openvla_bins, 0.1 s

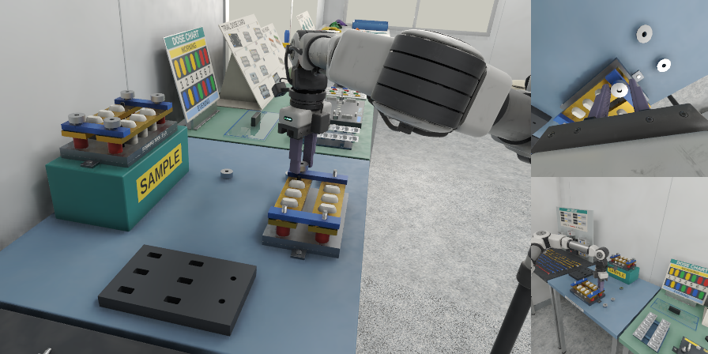R 73 -27 865, -4 90 43, 64 -30 70, 33. Base. Camera 429, 4 -90 -44

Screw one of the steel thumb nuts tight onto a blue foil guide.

128 128 128 130 89 110 77 128 128 128
